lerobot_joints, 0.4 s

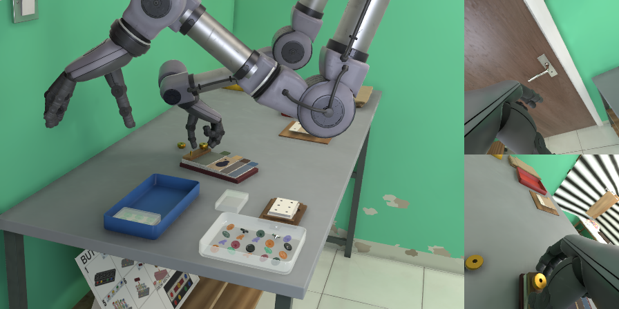R joints 12 3 59 -15 -103 151, 349 -373 51, 1 0 -100, -88 -47 -1, 35, tips 15 22 124, 23 72 125, 5 72 125, -11 40 66, -27 38 59. L joints 11 5 116 4 -89 2, 506 290 318, 0 0 -100, -100 0 0, 96, tips 15 12 123, 26 -105 124, 5 -106 125, -16 -106 122, -40 -102 103. Torso joints 742. Base. Camera 297 1235 626, -2 -94 -35, -100 -1 6
{"right_j1.pos": 12.4, "right_j2.pos": 3.0, "right_j3.pos": 59.0, "right_j4.pos": -14.8, "right_j5.pos": -103.2, "right_j6.pos": 151.3, "right_grip.pos": 36, "right_thumb_x.pos": 14.5, "right_thumb_y.pos": 21.9, "right_thumb_z.pos": 124.3, "right_index_x.pos": 22.7, "right_index_y.pos": 71.9, "right_index_z.pos": 125.3, "right_middle_x.pos": 5.0, "right_middle_y.pos": 71.8, "right_middle_z.pos": 125.4, "right_ring_x.pos": -11.3, "right_ring_y.pos": 39.7, "right_ring_z.pos": 65.8, "right_little_x.pos": -27.1, "right_little_y.pos": 37.9, "right_little_z.pos": 59.5, "left_j1.pos": 10.5, "left_j2.pos": 4.6, "left_j3.pos": 115.8, "left_j4.pos": 4.1, "left_j5.pos": -89.2, "left_j6.pos": 2.1, "left_grip.pos": 100, "left_thumb_x.pos": 15.0, "left_thumb_y.pos": 12.0, "left_thumb_z.pos": 123.1, "left_index_x.pos": 25.9, "left_index_y.pos": -105.4, "left_index_z.pos": 124.4, "left_middle_x.pos": 5.0, "left_middle_y.pos": -106.2, "left_middle_z.pos": 125.3, "left_ring_x.pos": -16.1, "left_ring_y.pos": -106.3, "left_ring_z.pos": 121.7, "left_little_x.pos": -39.7, "left_little_y.pos": -102.0, "left_little_z.pos": 103.2, "t1.pos": 742.2, "forward.pos": 0.0, "left.pos": 0.0, "turn_left.pos": 0.0}

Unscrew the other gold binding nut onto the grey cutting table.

{"right_j1.pos": 16.6, "right_j2.pos": 5.8, "right_j3.pos": 54.6, "right_j4.pos": -2.8, "right_j5.pos": -107.2, "right_j6.pos": 166.3, "right_grip.pos": 37, "right_thumb_x.pos": 14.6, "right_thumb_y.pos": 21.7, "right_thumb_z.pos": 124.3, "right_index_x.pos": 22.4, "right_index_y.pos": 72.3, "right_index_z.pos": 125.4, "right_middle_x.pos": 5.0, "right_middle_y.pos": 71.7, "right_middle_z.pos": 125.4, "right_ring_x.pos": -11.5, "right_ring_y.pos": 39.7, "right_ring_z.pos": 65.9, "right_little_x.pos": -27.4, "right_little_y.pos": 38.0, "right_little_z.pos": 59.1, "left_j1.pos": 10.6, "left_j2.pos": 4.6, "left_j3.pos": 115.7, "left_j4.pos": 4.1, "left_j5.pos": -89.2, "left_j6.pos": 2.1, "left_grip.pos": 100, "left_thumb_x.pos": 15.0, "left_thumb_y.pos": 12.0, "left_thumb_z.pos": 123.1, "left_index_x.pos": 25.9, "left_index_y.pos": -105.4, "left_index_z.pos": 124.4, "left_middle_x.pos": 5.0, "left_middle_y.pos": -106.2, "left_middle_z.pos": 125.3, "left_ring_x.pos": -16.1, "left_ring_y.pos": -106.3, "left_ring_z.pos": 121.7, "left_little_x.pos": -39.7, "left_little_y.pos": -102.0, "left_little_z.pos": 103.2, "t1.pos": 742.2, "forward.pos": -0.1, "left.pos": -0.1, "turn_left.pos": 0.0}
